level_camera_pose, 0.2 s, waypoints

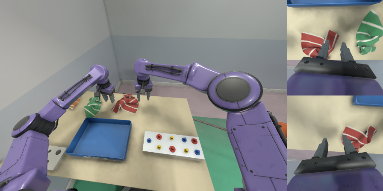R -1 433 424, 0 100 0, -99 0 -15, 49. L -230 472 444, 0 100 0, -96 0 28, 39. Base. Head 3 44. Camera 1396, 0 70 72, 100 0 0
R500608356500600500401500485049 L443618361500600500404500528039 B500500500 E500500

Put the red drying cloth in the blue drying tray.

L446627360500600500410500543036
